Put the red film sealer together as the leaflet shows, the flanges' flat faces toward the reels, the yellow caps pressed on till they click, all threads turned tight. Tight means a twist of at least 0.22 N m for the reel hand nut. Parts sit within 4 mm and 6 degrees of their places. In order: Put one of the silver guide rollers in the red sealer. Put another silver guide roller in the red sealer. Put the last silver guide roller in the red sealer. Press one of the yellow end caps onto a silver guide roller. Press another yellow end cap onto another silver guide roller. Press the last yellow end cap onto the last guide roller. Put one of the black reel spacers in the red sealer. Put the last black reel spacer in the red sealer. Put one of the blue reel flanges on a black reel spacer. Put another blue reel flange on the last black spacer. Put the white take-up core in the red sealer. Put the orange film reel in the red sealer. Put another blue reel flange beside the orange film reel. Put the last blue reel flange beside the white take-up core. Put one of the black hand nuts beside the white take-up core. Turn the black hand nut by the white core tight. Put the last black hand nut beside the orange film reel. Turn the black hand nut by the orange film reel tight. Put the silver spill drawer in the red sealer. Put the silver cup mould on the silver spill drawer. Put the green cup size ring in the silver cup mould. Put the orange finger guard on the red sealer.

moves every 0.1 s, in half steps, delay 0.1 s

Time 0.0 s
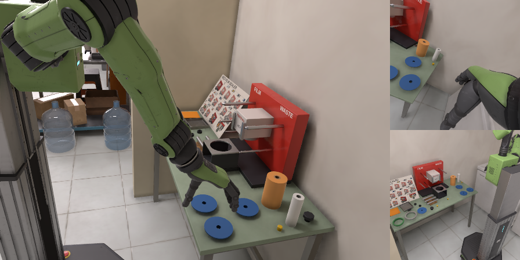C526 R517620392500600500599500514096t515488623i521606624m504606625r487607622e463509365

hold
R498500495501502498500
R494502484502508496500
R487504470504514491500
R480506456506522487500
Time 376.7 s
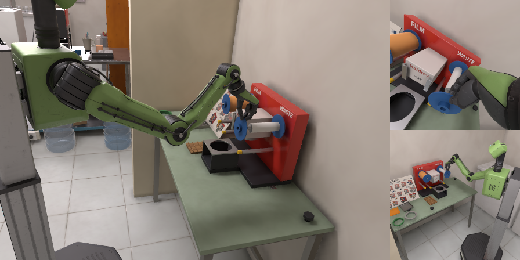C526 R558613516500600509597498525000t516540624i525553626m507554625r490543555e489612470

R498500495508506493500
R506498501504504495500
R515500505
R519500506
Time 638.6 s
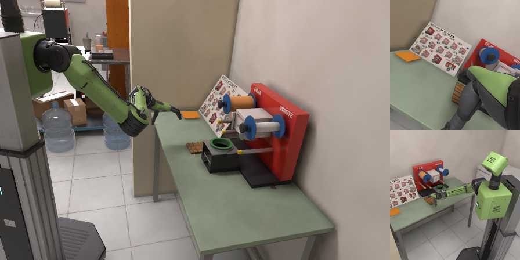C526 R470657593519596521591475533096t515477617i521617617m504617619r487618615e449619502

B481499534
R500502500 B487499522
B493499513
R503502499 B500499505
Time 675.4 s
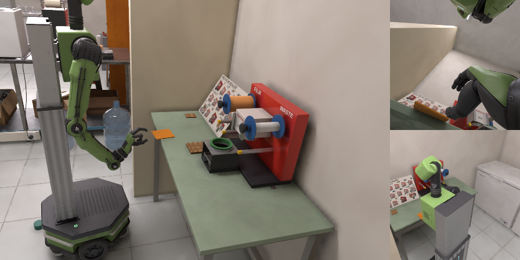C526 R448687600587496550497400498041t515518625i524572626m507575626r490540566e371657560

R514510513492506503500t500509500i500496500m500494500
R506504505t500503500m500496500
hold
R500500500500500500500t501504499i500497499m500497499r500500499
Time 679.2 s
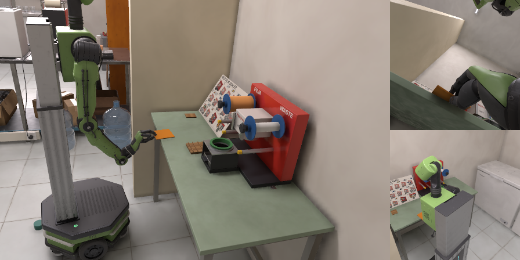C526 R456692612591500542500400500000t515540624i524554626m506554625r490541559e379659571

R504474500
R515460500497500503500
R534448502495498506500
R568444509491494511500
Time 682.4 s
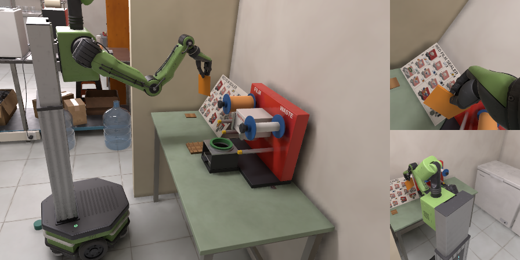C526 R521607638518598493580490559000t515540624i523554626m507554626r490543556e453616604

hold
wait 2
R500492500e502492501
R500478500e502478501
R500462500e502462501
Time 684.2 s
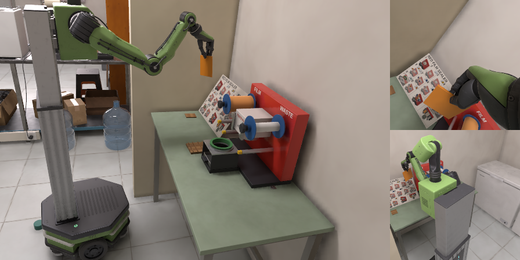C526 R521580639518598493580490559000t515540624i523554626m507554626r490543556e453589604

R500498500m498488493
hold
hold
B499500498
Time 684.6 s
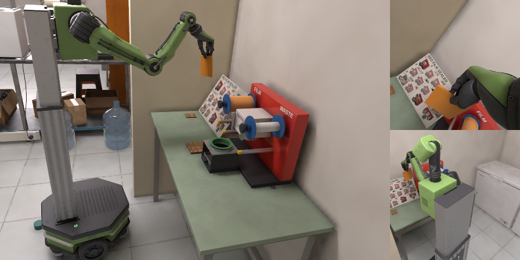C526 R521580639518598493580490559000t515540624i523554626m505554625r490543556e453589604

B497500492
B493500481
B488500470
B483501460
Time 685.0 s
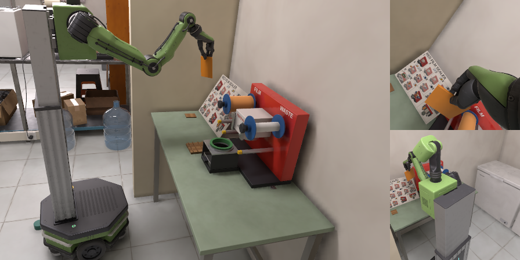C526 R521580629517598492583490555000t515540624i523554626m505554625r490543556e450589598

R495496496 B479501450
R497496497500502500500 B476501442
B473502436
R498498499 B471502429
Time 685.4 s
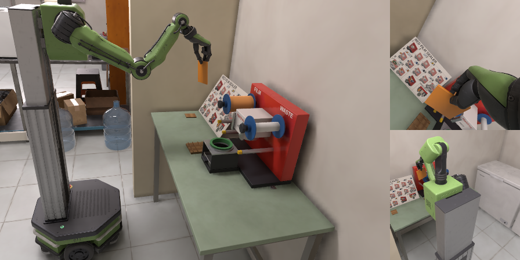C526 R513580596516598489592490539000t515540624i523554626m505554625r490543556e438589578

B469502425
R496498500 B467502422
B466502421
B467503420
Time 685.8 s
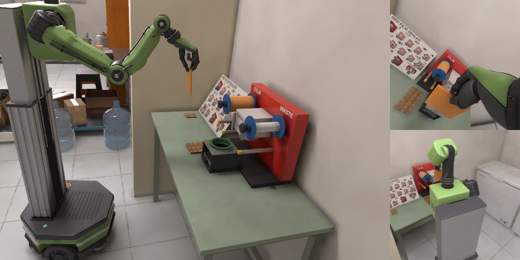C526 R493580554513598486598490517000t515540624i523554626m505554625r490543556e417589554

B468503421
B469502427
B471502433
B474502437
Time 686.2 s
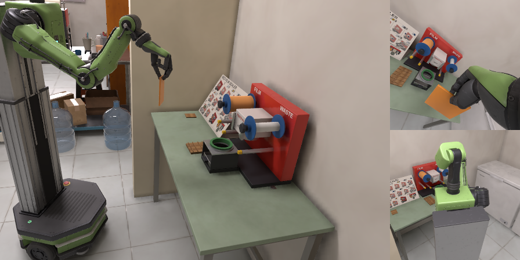C526 R466580520509598483599490495000t515540624i523554626m505554625r490543556e392589536

B477502445
R502500501 B480501455
B484501465
B489501474
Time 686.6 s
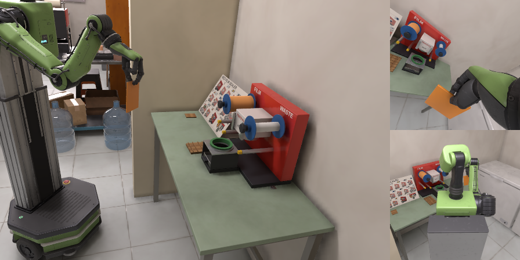C526 R445580501507598482598490481000t515540624i523554626m505554625r490543556e374589528

R504500502 B493501485
R504502502500500500500 B499501494
R504502502 B507501497
B517500494
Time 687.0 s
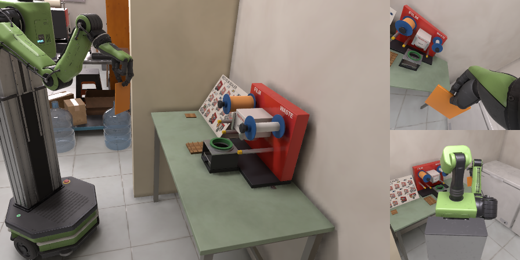C526 R441580498507598482597490478000t515540624i523554626m505554625r490543556e370589527

Rt501520492 B530500490
B541500486
B550500482
B556500478
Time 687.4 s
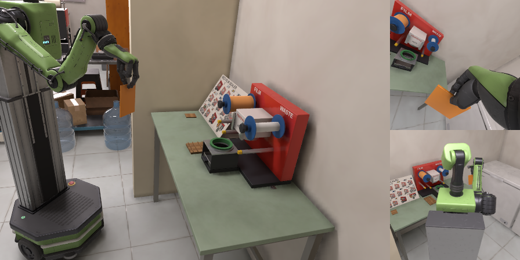C526 R451580487506598482596489474000t514540624i523554626m505554625r490543556e381589518

R501500498 B560499476
B564499474
B565499473
B568498472
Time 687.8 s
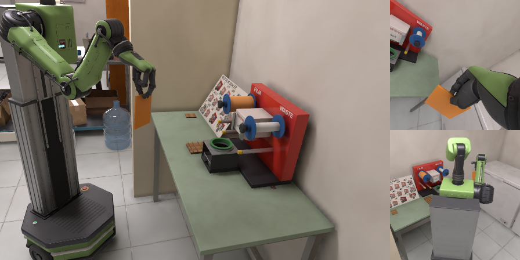C526 R468579466505598481594489468000t514540624i523554626m505554625r490543556e400589502

B567498471
R502502496 B565498473
B562498475
R495496502 B558498476
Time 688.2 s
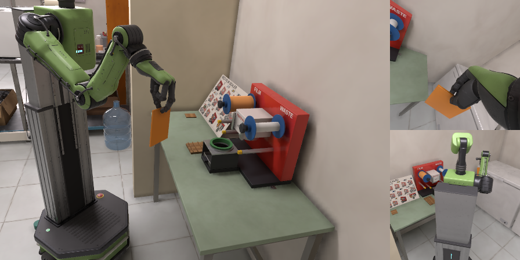C526 R484580440503598481591490461000t514540624i523554626m505554625r490543556e419589482

B553498479
B547498482
R499498502 B540499486
R498498504 B532499490
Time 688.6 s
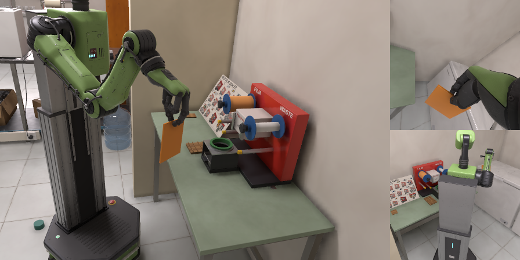C526 R493580421502598481589490455000t514540624i523554626m505554625r490543556e431589467

B522499493
B512499496
B504499502
B500499510
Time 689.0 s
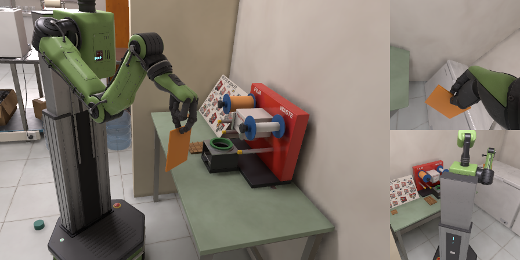C526 R496580416502598481588490454000t514540624i523554626m505554625r490543556e435589462

B499499521
B500499532
R504500500t501520492i497487494m500489494 B500499542
R504500502 B500499551
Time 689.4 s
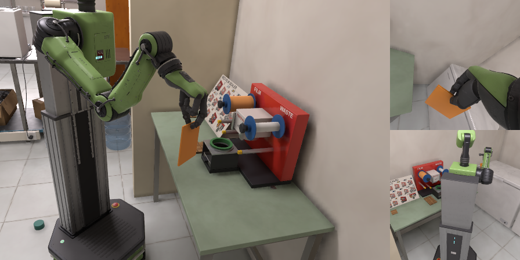C526 R508580426503598481592490462000t514540624i523554625m505554625r490543556e442589467

B500499558
B500499565
R501498503 B500499571
B500499576
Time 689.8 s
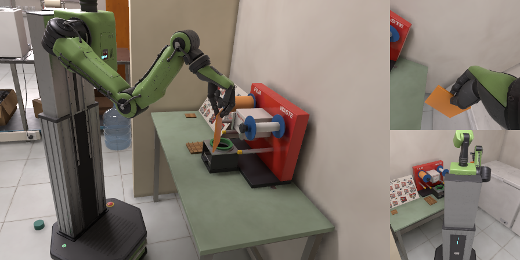C526 R530580452507598482598490481000t514539624i522554625m505554625r490543556e458589479

B500499578
R501500503500500500500 B500499578
B501499577
B501499576
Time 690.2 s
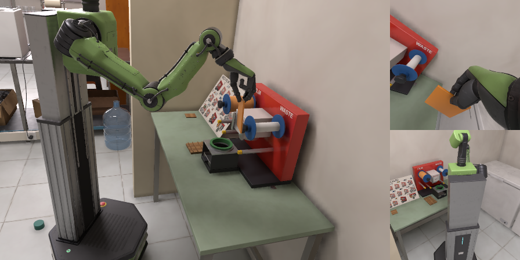C526 R549580488511598485599490504000t514539624i522554625m505554625r490543556e473589498

B500499573
B500499568
R498498499 B501499560
B501499552
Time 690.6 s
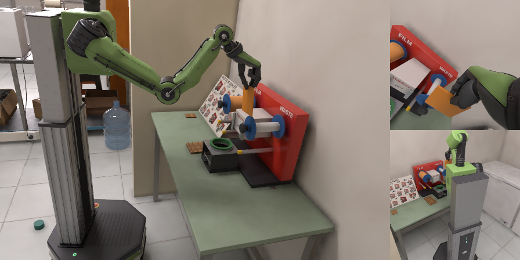C526 R559580523514598487596490524000t514539624i522554625m505554625r490543556e482589516

R499500497 B501499544
B500499534
B500499523
R498498499 B501499512
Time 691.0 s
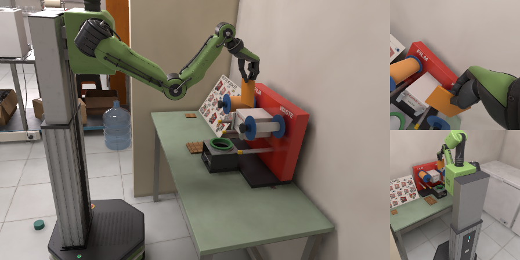C526 R561580541515598489593490535000t514539624i522554625m505554625r490543556e486589526

R497498497500500500500
hold
hold
hold
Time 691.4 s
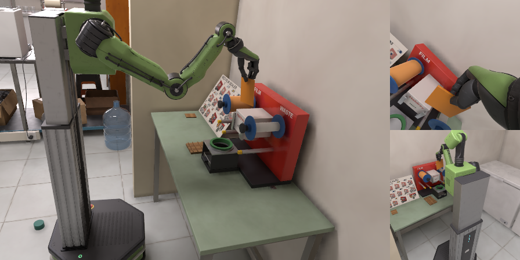C526 R561580542515598489593490535000t514539624i522554625m505554625r490543556e486589527

hold
R510492511512512508500 B500500500
R523486521523526517500
R530486531530536522500
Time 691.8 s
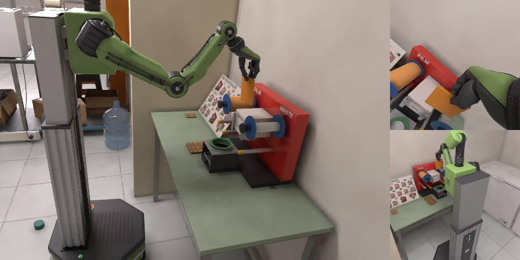C526 R563578545508600496596493526000t514539624i522554625m505554625r490543556e488584528

R527500538531536525500
R511542540519520517500
R492584532506498507500
R477594516492482499500
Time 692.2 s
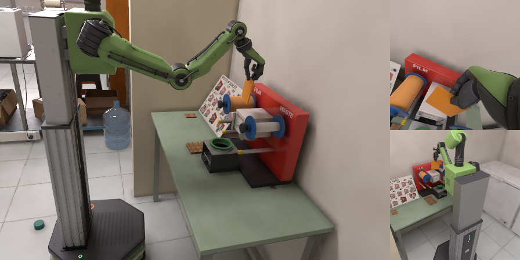C526 R565587553495599509599504511000t514539624i522554625m505554625r490543556e488584531

R472576505487474490500
R474552499489478491500
R483528499492486494500
R494510499
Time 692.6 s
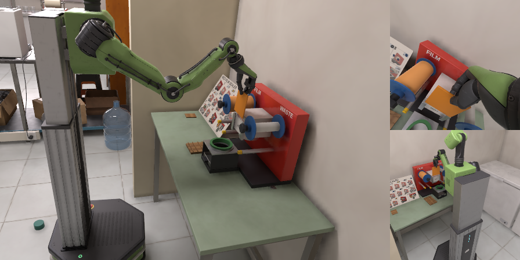C526 R561599553500600501597499526000t514539624i522554625m505554625r490543556e481595531

Ri499488495
hold
hold
hold
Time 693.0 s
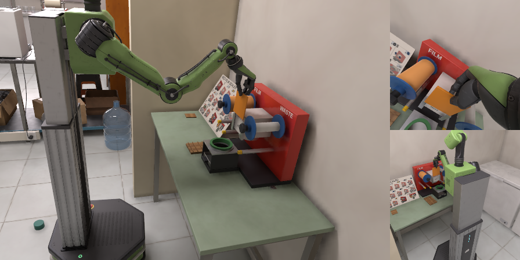C526 R561600553501600501596499526000t514539624i525553625m505554625r490543556e481595531

hold
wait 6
R503500499503502499500
R505502498503506497500
R509502495505508498500
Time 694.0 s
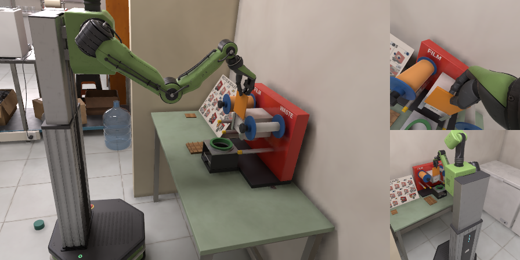C526 R561600553501600502597499525000t514539624i525553625m506554625r490543556e481595531

R509502495504508500500
R505504498503504499500
R503508499t503521491i496489495
R500516500
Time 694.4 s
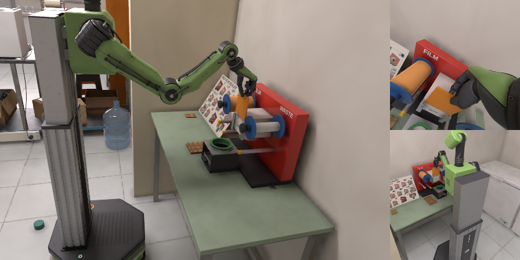C526 R563601552502600504598497521000t514539624i524553625m505554625r490543556e481596530

R500520500
R500520500
R500516500
hold
